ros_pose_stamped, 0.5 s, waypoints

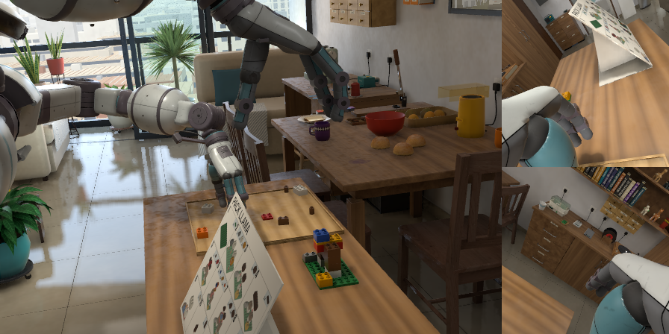R 602 -348 502, 0 0 -100, 100 0 0, 119, tips 21 -14 152, 30 130 154, 6 130 155. L 588 280 127, 1 -1 -100, -34 94 -2, 46, tips 21 -25 153, 33 -91 155, 9 -91 154. Base. Camera 391 -1149 684, 17 94 -30, 98 -21 -7
right_pose: {position: {x: 0.6017, y: -0.3477, z: 0.5024}, orientation: {x: -0.707, y: -0.707, z: 0.000, w: 0.001}}
right_gripper: {position: 0.1190}
right_thumb: {thumb_x: 0.0213, thumb_y: -0.0136, thumb_z: 0.1519}
right_index: {index_x: 0.0299, index_y: 0.1296, index_z: 0.1536}
right_middle: {middle_x: 0.0057, middle_y: 0.1303, middle_z: 0.1545}
left_pose: {position: {x: 0.5884, y: 0.2796, z: 0.1267}, orientation: {x: -0.171, y: 0.985, z: -0.007, w: 0.005}}
left_gripper: {position: 0.0459}
left_thumb: {thumb_x: 0.0213, thumb_y: -0.0248, thumb_z: 0.1531}
left_index: {index_x: 0.0334, index_y: -0.0910, index_z: 0.1548}
left_middle: {middle_x: 0.0094, middle_y: -0.0911, middle_z: 0.1545}
base: {forward: 0.0000, left: 0.0000, turn_left: 0.000}

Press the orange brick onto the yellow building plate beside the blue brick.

right_pose: {position: {x: 0.6019, y: -0.3478, z: 0.5022}, orientation: {x: -0.707, y: -0.707, z: 0.001, w: 0.001}}
right_thumb: {thumb_x: 0.0212, thumb_y: -0.0135, thumb_z: 0.1519}
left_pose: {position: {x: 0.5174, y: 0.3643, z: 0.0635}, orientation: {x: 0.022, y: 1.000, z: -0.002, w: -0.001}}
left_gripper: {position: 0.0456}
left_thumb: {thumb_x: 0.0211, thumb_y: -0.0243, thumb_z: 0.1531}
left_index: {index_x: 0.0333, index_y: -0.0916, index_z: 0.1548}
left_middle: {middle_x: 0.0095, middle_y: -0.0917, middle_z: 0.1544}
base: {forward: 0.0000, left: -0.0001, turn_left: 0.000}
